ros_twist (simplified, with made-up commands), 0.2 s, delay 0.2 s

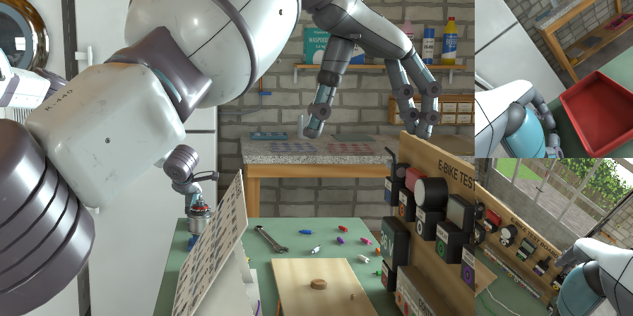R 694 -367 473, 0 0 -100, 100 0 0, 119, tips 21 -14 152, 30 130 154, 6 130 155. L 580 650 5, -1 0 -100, -20 -98 0, 3, tips 25 -40 134, 27 -72 136, 9 -56 78. Base. Camera 389 -1052 584, 19 96 -21, 98 -19 1

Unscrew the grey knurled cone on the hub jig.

right_twist: {linear: {x: 0.000, y: 0.000, z: 0.000}, angular: {x: 0.00, y: 0.00, z: 0.00}}
right_gripper: {position: 0.119}
right_thumb: {thumb_x: 0.000, thumb_y: 0.000, thumb_z: 0.000}
right_index: {index_x: 0.000, index_y: 0.000, index_z: 0.000}
right_middle: {middle_x: 0.000, middle_y: 0.000, middle_z: 0.000}
left_twist: {linear: {x: -0.004, y: -0.003, z: 0.096}, angular: {x: 0.00, y: 0.00, z: -0.30}}
left_gripper: {position: 0.007}
left_thumb: {thumb_x: 0.000, thumb_y: 0.013, thumb_z: 0.000}
left_index: {index_x: -0.004, index_y: -0.023, index_z: 0.000}
left_middle: {middle_x: 0.000, middle_y: 0.010, middle_z: 0.040}
cmd_vel: {linear: {x: 0.000, y: 0.000}, angular: {z: 0.00}}
